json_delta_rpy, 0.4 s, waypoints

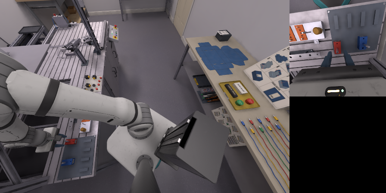R 392 338 99, 0 0 -100, -65 76 0, 38. Base. Camera -39 96 734, 28 -40 -87, -82 -57 0

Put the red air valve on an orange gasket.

{"arm": {"position": {"x": 7.0, "y": 2.1, "z": -53.4}, "rotation": {"roll": 0.0, "pitch": 0.0, "yaw": -1.0}}, "base": {"forward": -0.2, "left": 0.0, "turn_left": 0.0}}
